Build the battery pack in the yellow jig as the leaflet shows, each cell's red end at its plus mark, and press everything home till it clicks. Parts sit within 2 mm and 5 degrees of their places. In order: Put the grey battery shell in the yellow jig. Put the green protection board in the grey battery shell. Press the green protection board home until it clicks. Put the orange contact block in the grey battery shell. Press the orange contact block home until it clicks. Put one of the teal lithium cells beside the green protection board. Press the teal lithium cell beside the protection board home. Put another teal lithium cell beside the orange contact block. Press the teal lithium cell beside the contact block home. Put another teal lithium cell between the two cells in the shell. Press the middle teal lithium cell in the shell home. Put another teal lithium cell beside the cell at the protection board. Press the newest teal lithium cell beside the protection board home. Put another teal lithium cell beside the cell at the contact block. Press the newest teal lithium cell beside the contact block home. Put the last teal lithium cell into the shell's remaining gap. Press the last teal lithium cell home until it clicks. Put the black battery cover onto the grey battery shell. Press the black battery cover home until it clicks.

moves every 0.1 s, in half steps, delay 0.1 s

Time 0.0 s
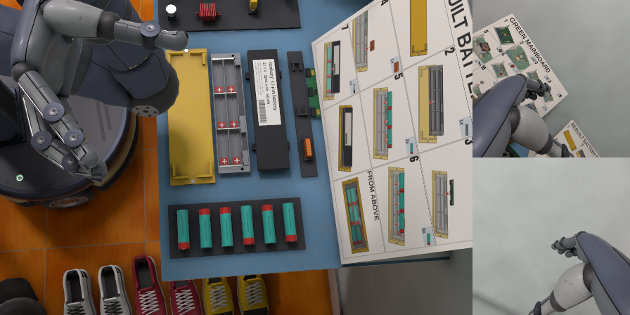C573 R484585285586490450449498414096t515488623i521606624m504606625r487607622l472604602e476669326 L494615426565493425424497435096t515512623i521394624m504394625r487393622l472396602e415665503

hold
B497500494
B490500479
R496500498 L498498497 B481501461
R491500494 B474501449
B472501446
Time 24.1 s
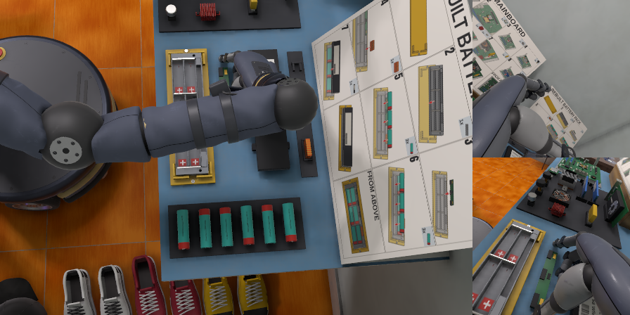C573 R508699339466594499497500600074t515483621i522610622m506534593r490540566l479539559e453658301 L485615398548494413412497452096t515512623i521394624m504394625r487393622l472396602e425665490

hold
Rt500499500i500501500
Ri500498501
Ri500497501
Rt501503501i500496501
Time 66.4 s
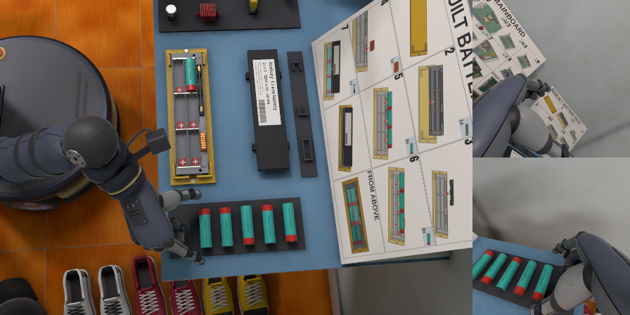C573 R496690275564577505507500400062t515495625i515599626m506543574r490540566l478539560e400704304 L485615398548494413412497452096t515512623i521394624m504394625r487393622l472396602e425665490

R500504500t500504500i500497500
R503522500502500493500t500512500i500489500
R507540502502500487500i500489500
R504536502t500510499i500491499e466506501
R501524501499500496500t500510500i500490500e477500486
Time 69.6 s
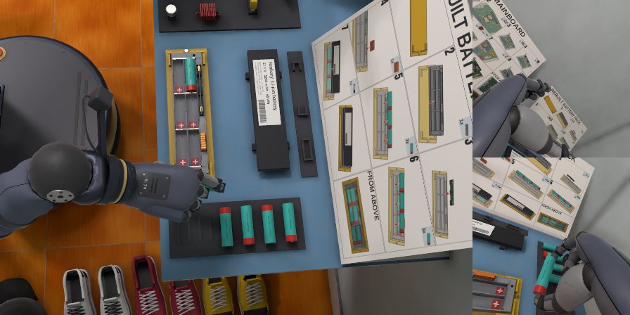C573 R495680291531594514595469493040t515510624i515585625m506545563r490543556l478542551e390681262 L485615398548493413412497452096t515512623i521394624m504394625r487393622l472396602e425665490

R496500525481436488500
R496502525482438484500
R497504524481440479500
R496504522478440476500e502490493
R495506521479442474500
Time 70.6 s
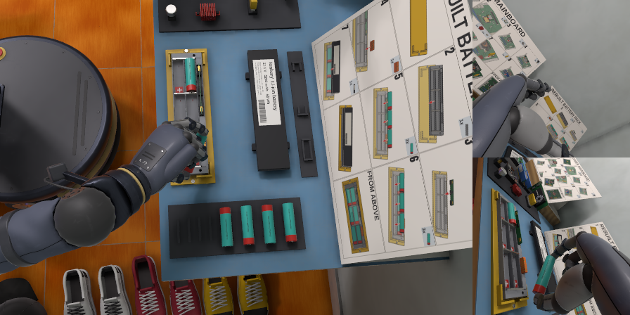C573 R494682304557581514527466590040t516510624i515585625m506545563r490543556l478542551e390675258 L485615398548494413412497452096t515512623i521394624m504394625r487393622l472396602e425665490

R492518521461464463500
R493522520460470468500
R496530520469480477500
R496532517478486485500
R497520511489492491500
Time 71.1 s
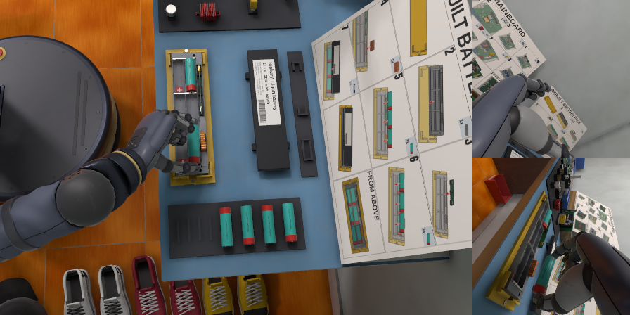C573 R493689310575566507494496600040t516510624i515585625m506545563r490543556l478542551e389676259 L485615398548493413412497452096t515512623i521394624m504394625r487393622l472396602e425665490

hold
R500500500
hold
R500502500
R501508501
R503514500
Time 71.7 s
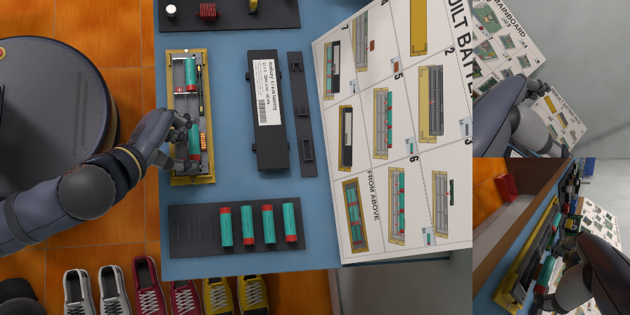C573 R493691311576564507492499600040t516510624i515585625m506545563r490543556l478542551e388677259 L485615398548494413412497452096t515512623i521394624m504394625r487393622l472396602e425665490

R503514500
R500512500499498501500
R500510500
R500510500500500500500
hold
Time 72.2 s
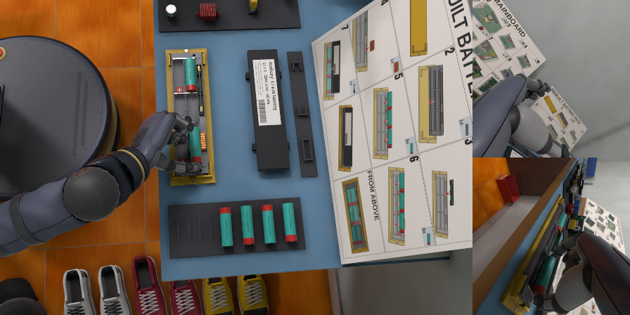C573 R493694311576564507491500600040t516510624i515584625m506545563r490543556l478542551e388678260 L485615398548494413412497452096t515512623i521394624m504394625r487393622l472396602e425665490

hold
hold
Rt501508500i501492500
R500498500499500501500t500501500i500500501
R501484501500500508500t500499500i500502500
R501472501499502517500t500497500i500503500
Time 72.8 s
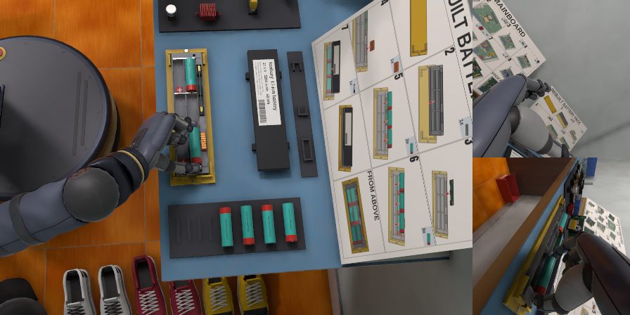C573 R493694311575565507491500600041t515509625i515586626m506545563r490543556l478542551e390677259 L485615398548494413412497452096t515512623i521394624m504394625r487393622l472396602e425665490

R503474503496502525500t500496500i500503500
R503484503496502528500m500500502r500499501l500499501
R503492500498502518500t500498500m500499506r500499502
Rm500498507r500498506l501498505
R500498500501500501500m500499507r500499504l501499504
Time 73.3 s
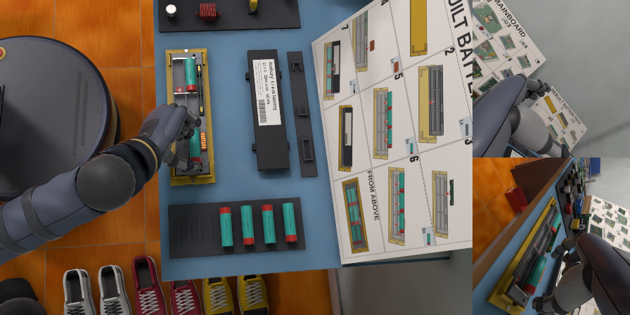C573 R493690311562579504493501600047t515505625i515589626m506544567r490542557l478541552e398672258 L485615398548494413413497452096t515512623i521394624m504394625r487393622l472396602e425665490

R500498500m500500505l501498504
Rr500498503l500500504
R500500500499500501500t500503500i500498500m500501502r500499505l500500504
R500498500498500510500t500511500i500491500
R503496500499498517500i500491500m500500501
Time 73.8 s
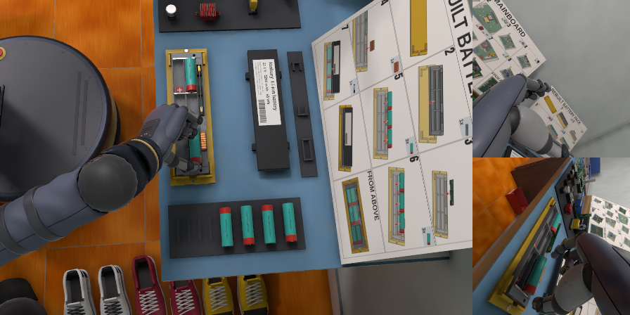C573 R493689311560580504493500600045t515506625i515588626m506544574r491540564l478539559e400672258 L485615398548493413412497452096t515512623i521394624m504394625r487393622l472396602e425665490

R503498500499498511500t499510500i500491500
Rt500499500i501500500
R499502501t500509499i501491499m500500499r500500499l500500499
R500502500t500501500i500495500m500500501r500500501l501500500
R500504500t500504500i500495500m500500501
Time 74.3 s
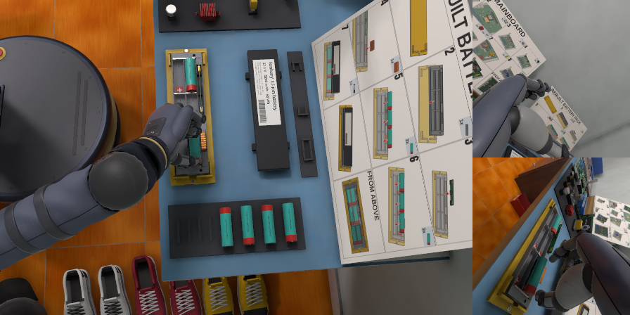C573 R493690311555584504492500600027t515518624i516576626m506544574r490540565l478539559e402671258 L485615398548493413412497452096t515512623i521394624m504394625r487393622l472396602e425665490

R500508500t500506499i500493499m500500499r499500500
R500514500t501519496i502481495m500500497r500500497l500500498
R499520499t500501500i500500499m500501500r499500500l499500500
R499526499500500503500t502496501i500505501m500500501r500500501l500500501
R499528499t503490502i499511502m500500502l500500501
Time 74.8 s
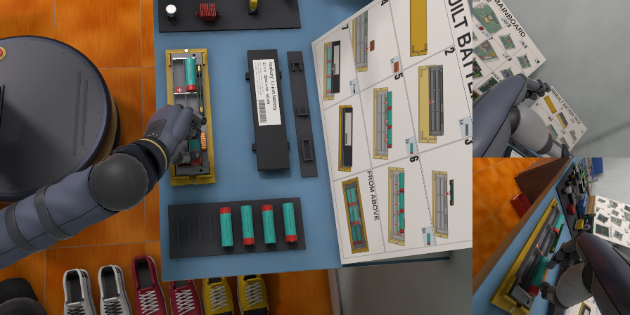C573 R493692311555583504492500600011t513528623i516565623m506544573r490540565l478539559e401672259 L485615398548493413412497452096t515512623i521394624m504394625r487393622l472396602e425665490

R496524501t503491501i499510502
R494518503t503493501i500510502
R493506504t504494501i501510502
R493494504i501511502
R494482503t505497501i501510501
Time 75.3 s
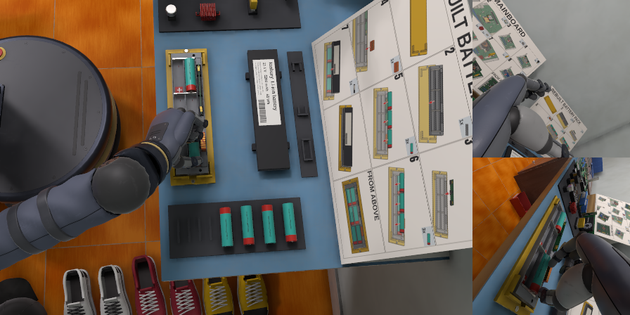C573 R494693311555583504493500600025t513518625i514573626m506543574r490540566l478539560e402672259 L485615398548494413412497452096t515512623i521394624m504394625r487393622l472396602e425665490

R496476501t504499500
R499482501t500503499i500497499
R500492500t498504499i500494499
Ri500494499
hold
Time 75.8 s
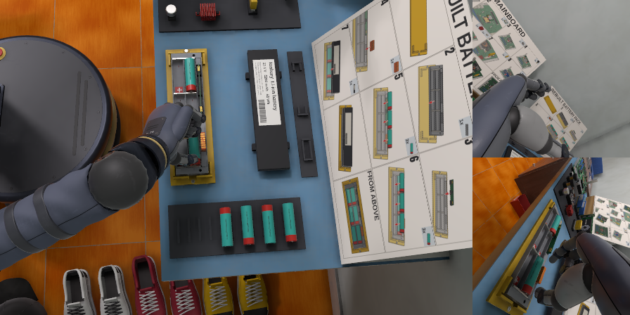C573 R493689311554584504492500600026t516519624i515576625m506543574r490540566l478539560e402671258 L485615398548494413412497452096t515512623i521394624m504394625r487393622l472396602e425665490

R501498499500504500500t499494500i500505500
R503492492508518503500t500486500i500514500
R506484486517534506500t500478500i500522500
R507482480519548509500t500480500i500519500
R508480476521560514500
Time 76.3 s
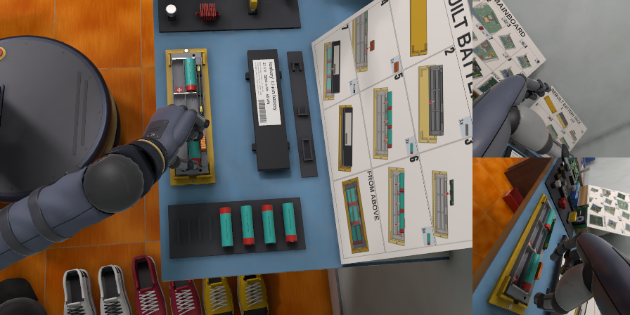C573 R494687309552586501511492599050t515503625i515592626m506543574r490540566l478539560e399671257 L485615398548493413412497452096t515512623i521394624m504394625r487393622l472396602e425665490

R511482476522564515500e486506499
R512484475522566515500e491512505
R512488475522566512500e491514508
R511490474521566508500e491522514
R508494473522566504500
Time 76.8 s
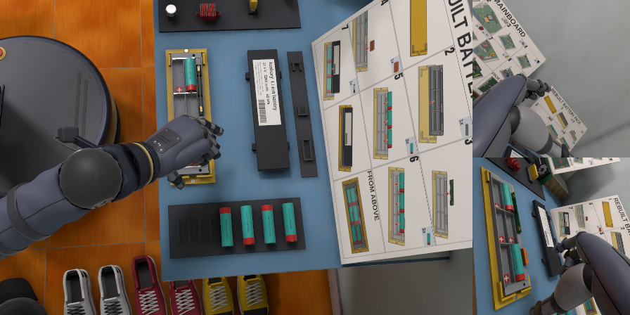C573 R497683301538592492567478571062t515494624i515599625m506543574r490540566l478539560e396674258 L485615398548493413412497452096t515512623i521394624m504394625r487393622l472396602e425665490

R508496473523568501500
R510496475523568498500
R510498475523566495500
R508500473523566495500
R508500473523566493500
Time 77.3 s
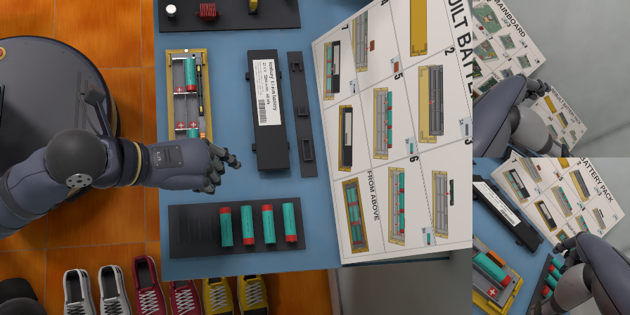C573 R499682293533594491594468511062t515494624i515599625m506543574r490540566l478539560e397686269 L485615398548494413412497452096t515512623i521394624m504394625r487393622l472396602e425665490

R510502475523566490500
R508502476525566488500
R507504478526564487500
R507506478526562484500
R507506478529560482500
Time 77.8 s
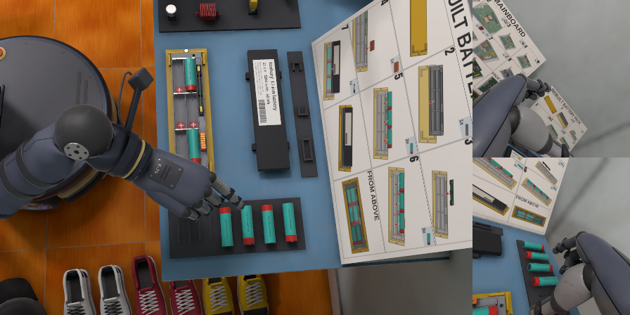C573 R501682286539592493576463446062t515494624i515599625m506543574r490540566l478539560e402697288 L485615398548494413412497452096t515512623i521394624m504394625r487393622l472396602e425665490

R507506478534558478500
R505508479538554476500
R505512479541552476500
R505516479542548478500e515506543
R505520479540542482500e511500515
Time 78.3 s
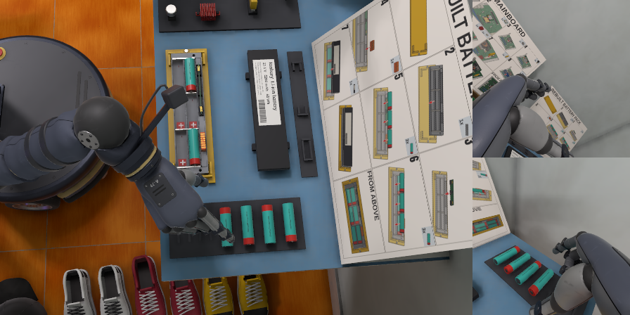C573 R503684280556583499529480407062t515494624i515599625m506543574r490540566l478539560e407702306 L485615398548493413412497452096t515512623i521394624m504394625r487393622l472396602e425665490

R504528478533530486500e503500500
R504532480524520491500e493502490
R503520489513510496500e493500490
R500506497
hold
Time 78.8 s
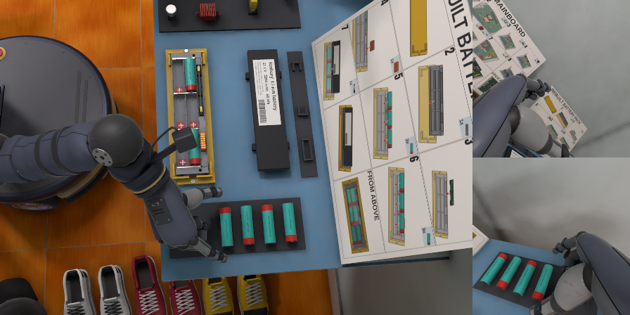C573 R505690275564576505507500400062t515494624i515599625m506543574r490540566l478539560e406702305 L485615398548494413412497452096t515512623i521394624m504394625r487393622l472396602e425665490

hold
R504522502499500493500t500505500i500495500
R506542500499498487500t500512500i500488500
R503540500502498490500t500512500i500488500
R501524499502500496500t500511500i500489500
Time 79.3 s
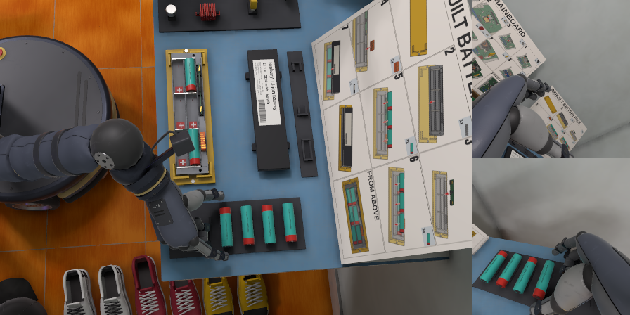C573 R505696276568573506508500400050t515502625i515590626m506543574r490540566l478539560e401704306 L485615398548494413412497452096t515512623i521394624m504394625r487393622l472396602e425665490

Rt500503500i500499500
R500504500t500505500i500496500m500500499r500500499
Rt500510500i501490500m500500497r500500497l500500497
Rt500514499i501485499l501500497
Rt500514499m500500497r500500497
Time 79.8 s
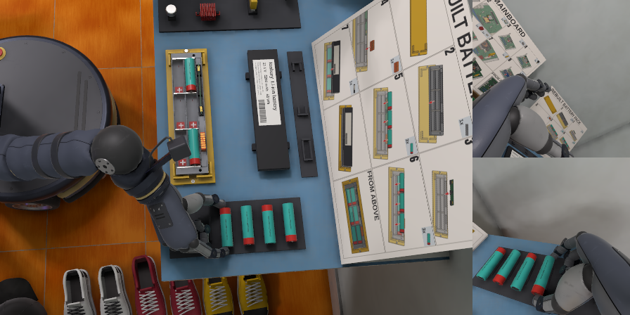C573 R506697276569572506508500400041t516508625i516584626m506544572r490540564l478539558e400704307 L485615398548493413412497452096t515512623i521394624m504394625r487393622l472396602e425665490

Rt499515499i500486499m500500497r500500497l501501498
Rt499516499i500485499m500500497l501501498
Rm500500497r500500497l500500498
Rm500500497r500500497l500500498
hold
R500502500t500515499m500500497r500501497l500501498
R500494500
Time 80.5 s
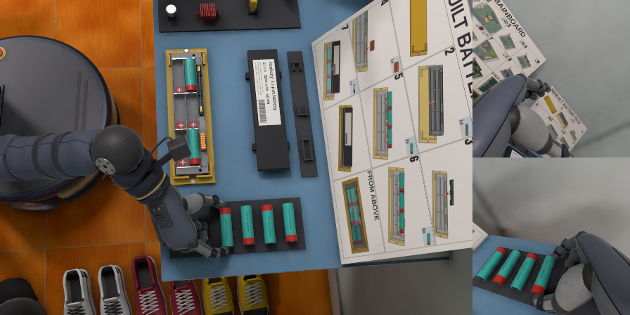C573 R506697276569572506508500400040t516509625i515584626m506544566r490540559l479540553e400704307 L485615398548493413412497452096t515512623i521394624m504394625r487393622l472396602e425665490

R500482503497498500500
R498460510487490501500m500501498r500501499l500501498
R495446518474480504500e502490463
R495446527463470512500
R494456532454462520500r499502499
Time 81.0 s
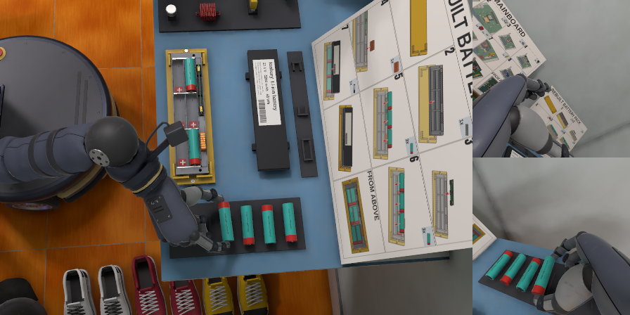C573 R505689279566575503519486403040t515509624i515584626m506545563r490541557l478542551e401702300 L485615398548493413412497452096t515512623i521394624m504394625r487393622l472396602e425665490

R494468535455458525500
R494476535458456528500
R494482535462454529500
R494488535466450528500e506464435
R491490535469446525500
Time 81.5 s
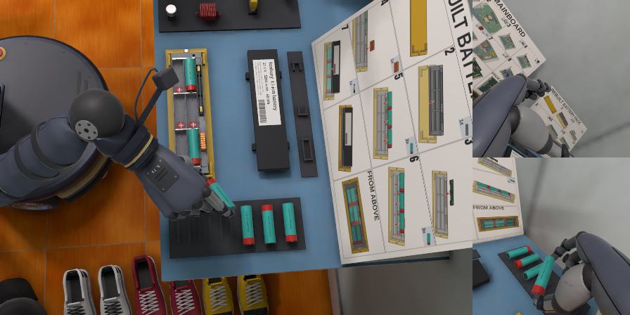C573 R503682288546588493562462431040t515509624i515583626m506545563r490543556l478542551e403695284 L485615398548493413412497452096t515512623i521394624m504394625r487393622l472396602e425665490

R490492536472442523500
R491492538475440517500
R491494538478438515500
R490496539478438512500
R490498539478436509500
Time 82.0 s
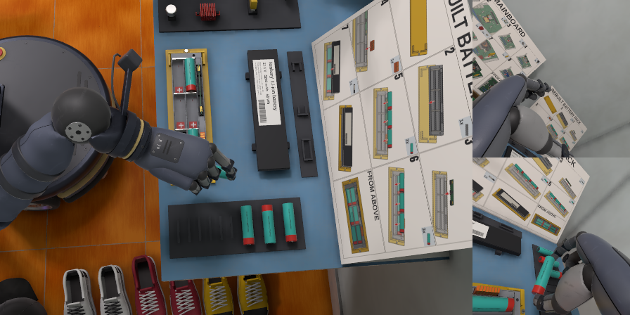C573 R500681298533594490593465487040t515509624i515583626m506545563r490543556l478542551e401684269 L485615398548493413412497452096t515512623i521394624m504394625r487393622l472396602e425665490

R490498539478436506500
R488498538480436502500
R488500538480436499500
R488504538479436498500
R488504535478438493500
